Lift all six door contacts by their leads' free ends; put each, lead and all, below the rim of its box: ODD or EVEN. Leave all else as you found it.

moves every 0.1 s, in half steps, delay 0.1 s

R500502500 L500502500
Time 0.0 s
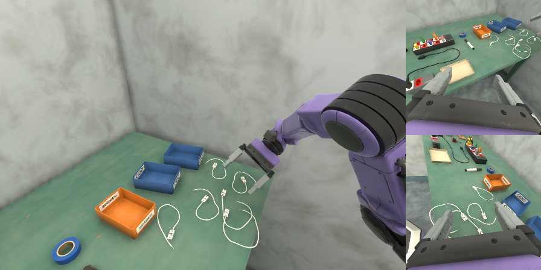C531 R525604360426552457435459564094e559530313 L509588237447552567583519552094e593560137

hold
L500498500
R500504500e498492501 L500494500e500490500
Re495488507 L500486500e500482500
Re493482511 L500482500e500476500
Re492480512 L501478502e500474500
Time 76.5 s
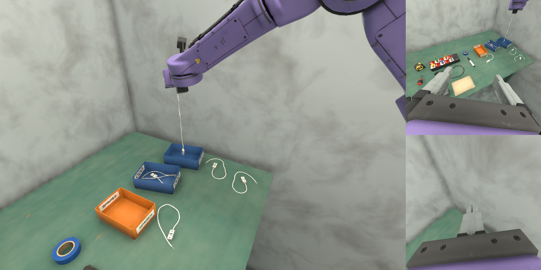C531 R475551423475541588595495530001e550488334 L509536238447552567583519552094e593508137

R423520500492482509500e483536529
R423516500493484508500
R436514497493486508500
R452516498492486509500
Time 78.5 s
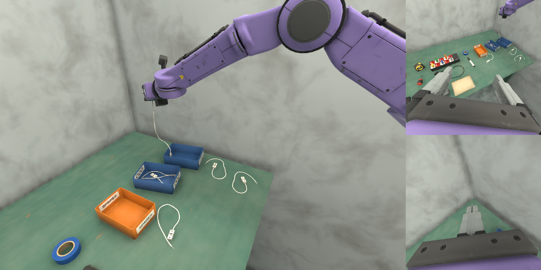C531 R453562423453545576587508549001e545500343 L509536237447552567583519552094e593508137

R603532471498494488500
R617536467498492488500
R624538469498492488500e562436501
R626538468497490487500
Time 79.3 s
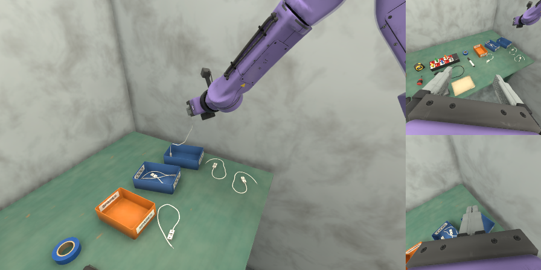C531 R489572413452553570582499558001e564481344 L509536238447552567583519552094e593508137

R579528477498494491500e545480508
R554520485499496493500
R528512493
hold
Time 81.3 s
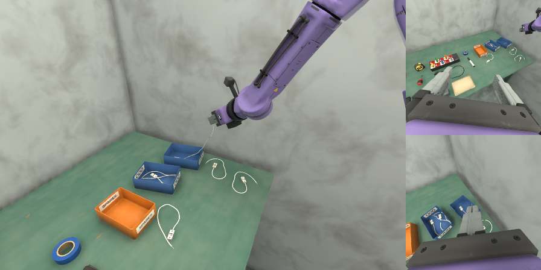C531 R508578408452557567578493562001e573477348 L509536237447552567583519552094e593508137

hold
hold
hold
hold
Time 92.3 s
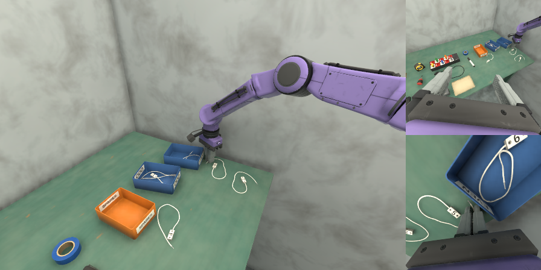C531 R508635422500600500438500578008e560533376 L509536237447552567583519552094e593508137

hold
hold
R498504501500500500497
hold
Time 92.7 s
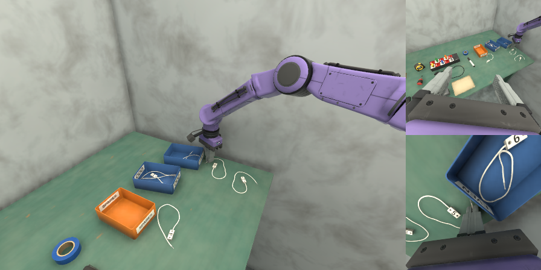C531 R508635422500600500438500578000e560533376 L509536237447552567583519552094e593508137

hold
R498494501
R498478501
R500450503e520458509
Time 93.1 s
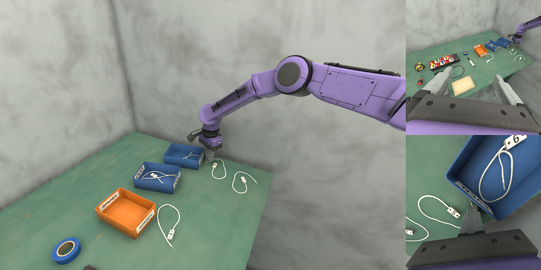C531 R508635422500600500438500578000e560533376 L509536237447552567583519552094e593508137

R501428502501502502500e527442511
R500424500505510503500e529432507
R499436498511518507500e523424494
R499450498516528513500
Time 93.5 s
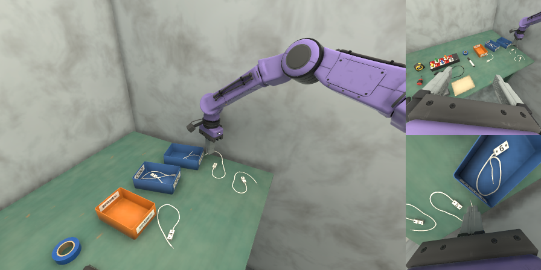C531 R508622422498600502440497580000e564524377 L509536238447552567583519552094e593508137

R500458497518532516500
R500458497519536518500
R501452494518534519500
R502442490518534519500
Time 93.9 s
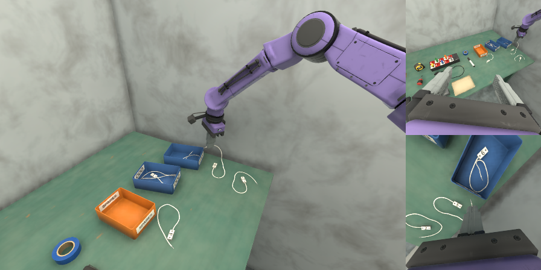C531 R508615422491599512455485588000e565511374 L509536237447552567583519552094e593508137

R503434487516534520500
R503428485516536520500
R503426485516534520500
R503424485516534520500e488428415
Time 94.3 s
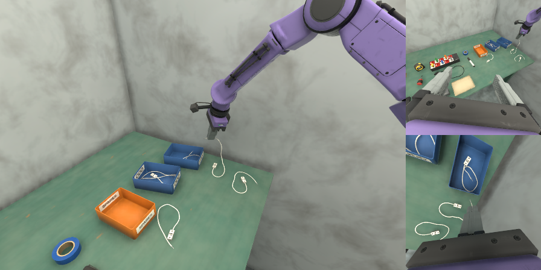C531 R508603419482595527480470593000e565496365 L509536237447552567583519552094e593508137

R502424483516534523500e486436409
R503424482514534524500e488442405
R503424482514532524500e490450405
R505426483514530524500e493456408
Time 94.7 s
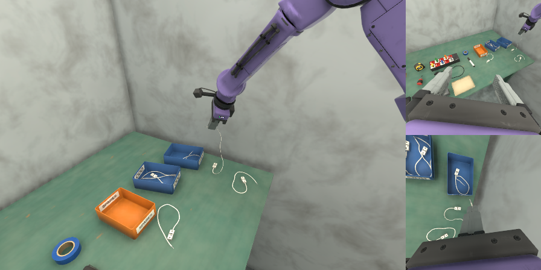C531 R509589417476588540504460591000e562485350 L509536237447552567583519552094e593508137

R504430486516528523500e495466411
R504446489512524518500e498476430
R504462492508516514500e500484449
R502482496e501490473
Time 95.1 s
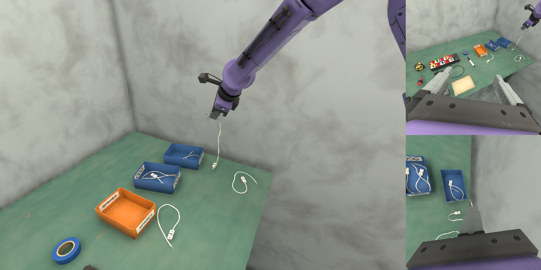C531 R510577414472581552525454585000e561479335 L509536237447552567583519552094e593508137

Re500496487
R500502500
hold
hold
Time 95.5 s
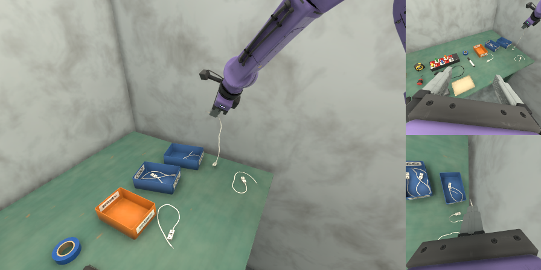C531 R510575414471580553527454584000e561478331 L509536238447552567583519552094e593508137

R500502500500502500500
R500502500
hold
hold
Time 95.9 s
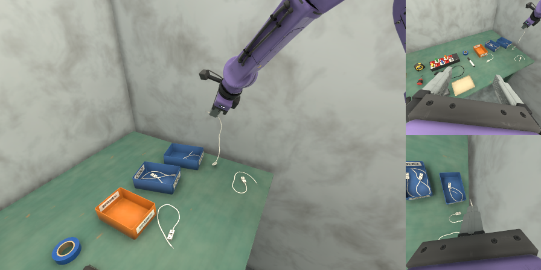C531 R510575414471580553528454584000e561478331 L509536237447552567583519552094e593508137

hold
hold
hold
hold
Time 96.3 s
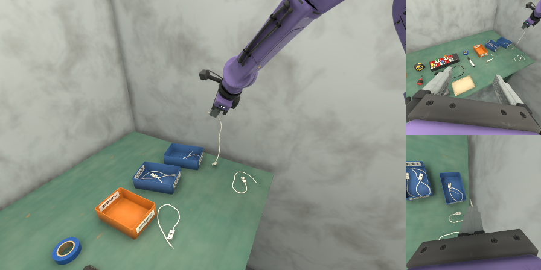C531 R510575414471580553528454584000e561478331 L509536237447552567583519552094e593508137

hold
hold
hold
hold
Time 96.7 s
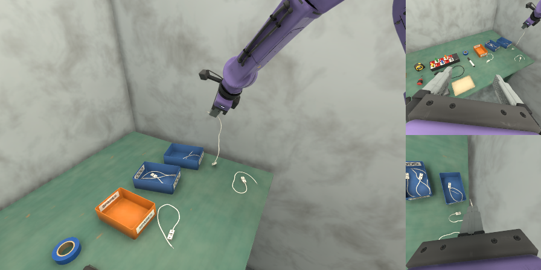C531 R510575414471580553528454584000e561478331 L509536237447552567583519552094e593508137

hold
hold
hold
hold
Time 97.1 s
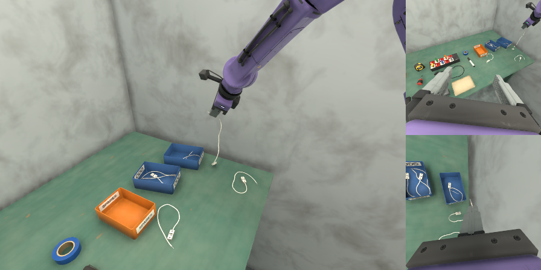C531 R510575414471580553528454584000e561478331 L509536237447552567583519552094e593508137

hold
hold
hold
hold
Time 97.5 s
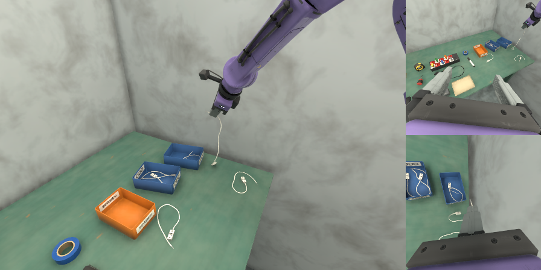C531 R510575414471580553528454584000e561478331 L509536237447552567583519552094e593508137

hold
hold
hold
hold
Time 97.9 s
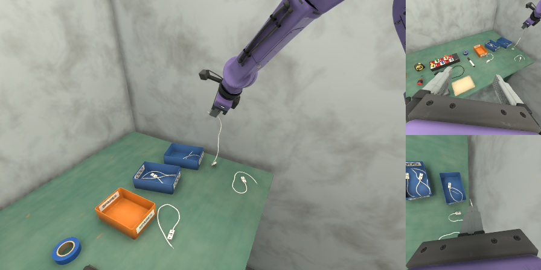C531 R510575414471580553528454584000e561478331 L509536237447552567583519552094e593508137

R500496503
R499484506500500503500
R499460506499500506500
R499434506499500508500
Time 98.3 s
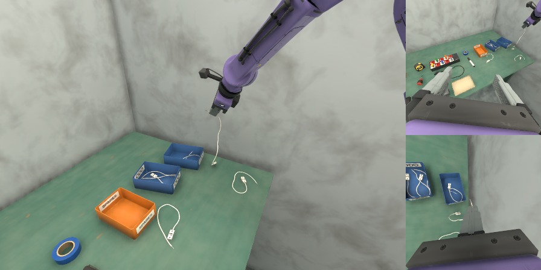C531 R509574414471580553528454584000e561478331 L509536237447552567583519552094e593508137

R493404503499500511500
R483386498497500515500e545470466
R466376489497502518500e532476454
R452382479495502519500e518484449
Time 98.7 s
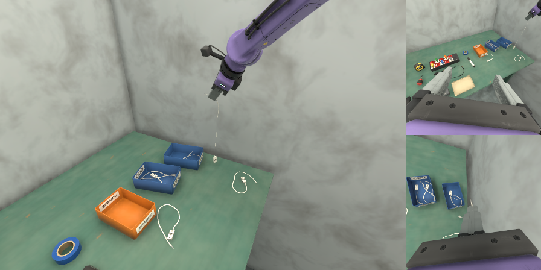C531 R508557415465578552532458585000e568473328 L509536238447552567583519552094e593508137

R440408474493502523500e507492461
R434442469492500525500
R420474461490500526500
R406490453490500526500
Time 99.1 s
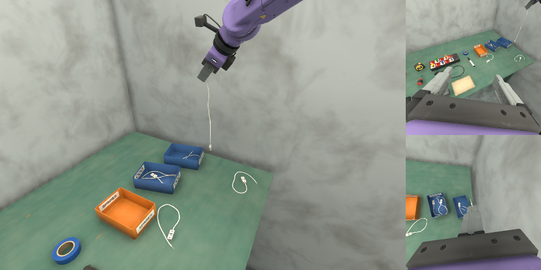C531 R499542410456575550537465586000e571471321 L509536237447552567583519552094e593508137

R394500444487498526500
R387502439487498526500
R388502441484498525500
R392506448484498525500
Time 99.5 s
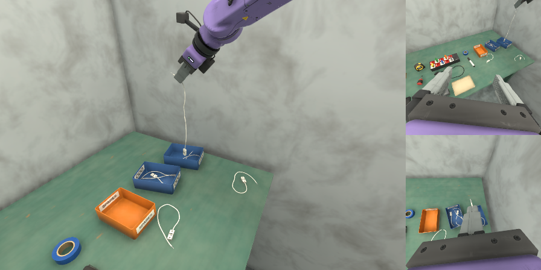C531 R479540400444570544542479588000e567473321 L509536237447552567583519552094e593508137

R398524459486498524500
R401548467488496523500
R402574471492496522500
R403584475495496519500
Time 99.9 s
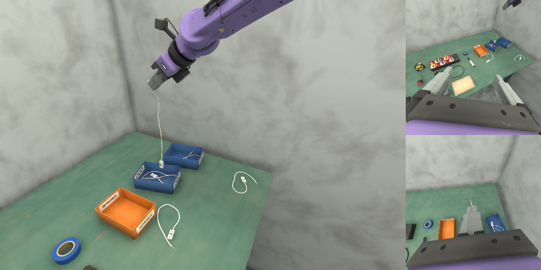C531 R461545392434565537543492590000e560477325 L509536237447552567583519552094e593508137

R408572484498498517500
R414550492498498514500
R416528498500498513500
R420518500500498510500
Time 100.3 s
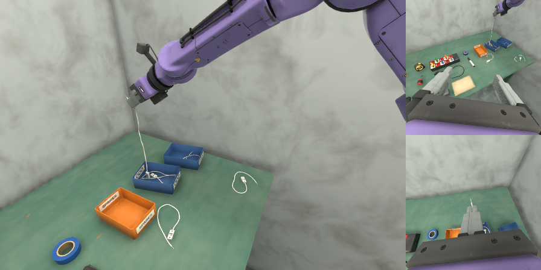C531 R445556390428559535542498591000e551486332 L509536237447552567583519552094e593508137

R436514497500498510500
R455516495501498507500
R466530496501500507500
R470542501499500506500
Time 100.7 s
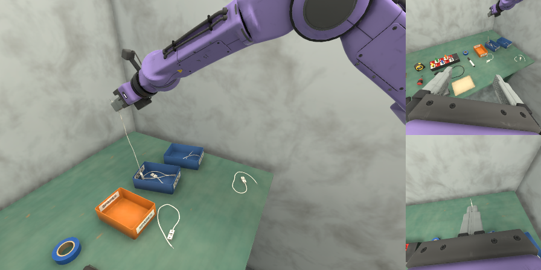C531 R434559389424556534541500591000e544495334 L509536237447552567583519552094e593508137

R473540499
R482530499
R493514495
R507506497
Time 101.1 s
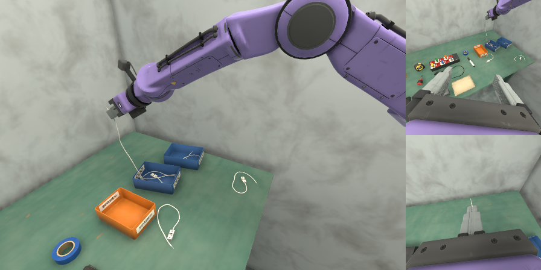C531 R430564389423554534541501591000e541501335 L509536238447552567583519552094e593508137

R521502494
R533510494
R557520488502500499500
R581528483503502497500
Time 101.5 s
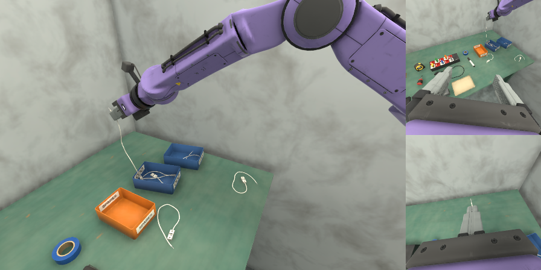C531 R433565388423554534542501591000e543499337 L509536237447552567583519552094e593508137

R605534474503502495500e572440548
R619538469503502495500e574444541
R625540467503502495500e571450530
R626542468e568458527
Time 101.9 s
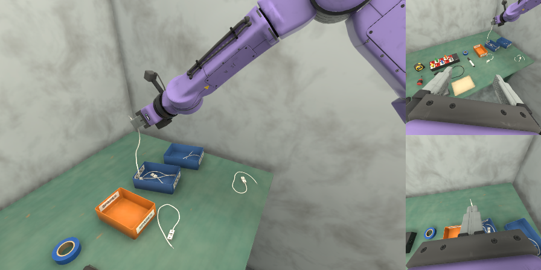C531 R451571383425555536542498591000e554490346 L509536238447552567583519552094e593508137

R624542469502502496500e566464521
R624542472502502496500
R618540472503504495500
R608536475
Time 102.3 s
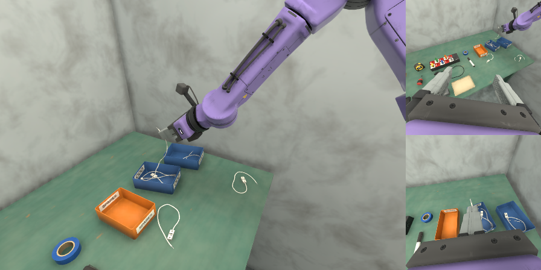C531 R473577378426555538543496590000e566484352 L509536237447552567583519552094e593508137

R585528481502502496500
R558522489
R530514496500502497500
hold
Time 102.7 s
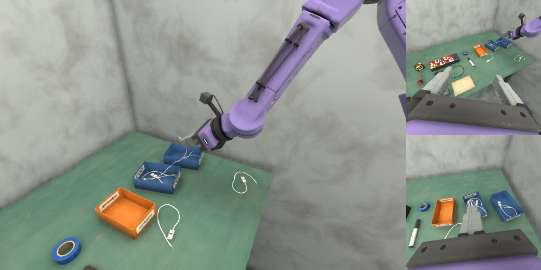C531 R487581374427556539544494590000e573481354 L509536237447552567583519552094e593508137

R503504500
hold
hold
hold
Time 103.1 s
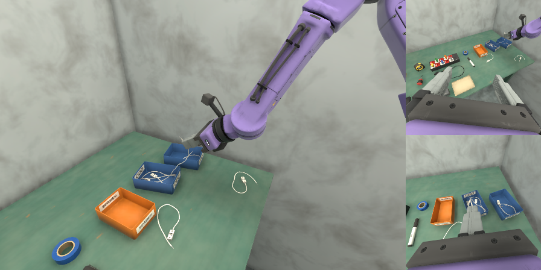C531 R487582374428557540545494589000e573481354 L509536237447552567583519552094e593508137

hold
hold
hold
hold
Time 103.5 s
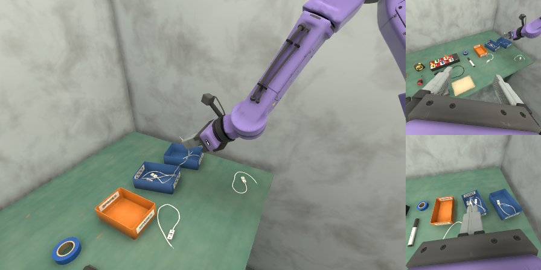C531 R487582374428557540545494589000e573481354 L509536237447552567583519552094e593508137

hold
hold
hold
hold
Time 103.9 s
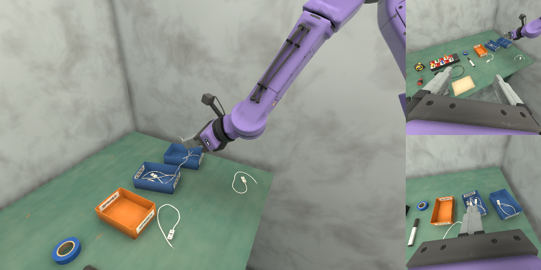C531 R487582374428557540545494589000e573481354 L509536237447552567583519552094e593508137

hold
hold
hold
hold
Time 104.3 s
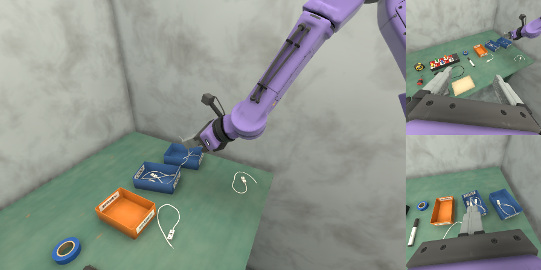C531 R487582374428557540545494589000e573481354 L509536237447552567583519552094e593508137

hold
hold
hold
hold
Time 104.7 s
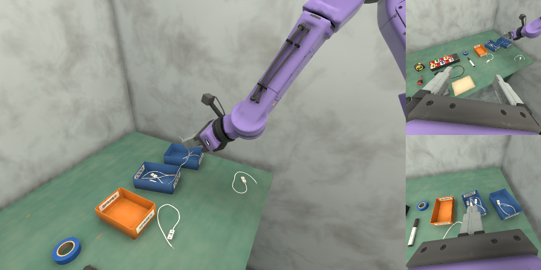C531 R487582374428557540545494589000e573481354 L509536237447552567583519552094e593508137

hold
R491508505500498500500
R479516509500496500500
R457532519500492500500
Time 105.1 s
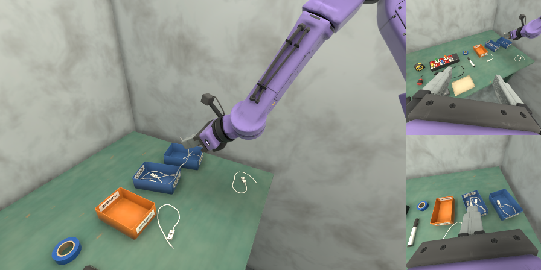C531 R487582375428557540544494590000e573481354 L509536237447552567583519552094e593508137

R439546529503488500500e462550533
R422560540503486500500e455570544
R415568548503484500500e456584551
R422572563501482502500e473596563
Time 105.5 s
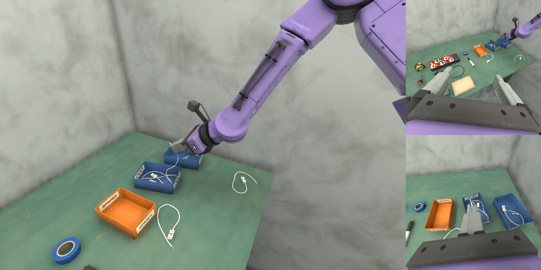C531 R476590380425556535538493592000e567490360 L509536237447552567583519552094e593508137

R436574577501482502500
R457572591503482503500
R467568596501482502500
R460562584500484500500
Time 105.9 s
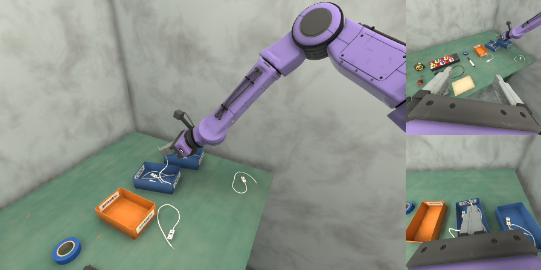C531 R464602393422555528528492596000e563508371 L509536237447552567583519552094e593508137

R441554568499486498500
R419542540496492495500
R400530513495496494500
R407524480491500489500
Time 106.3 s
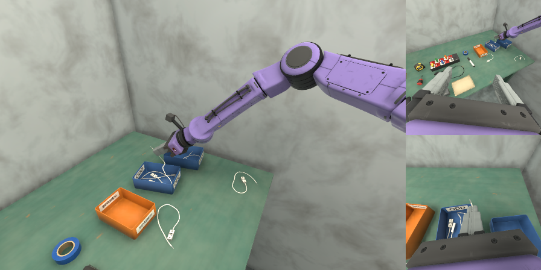C531 R456610404421557522521492597000e562527377 L509536238447552567583519552094e593508137

R431524458489502486500
R487524449490502485500
R542526453492500486500
R566542467492500486500
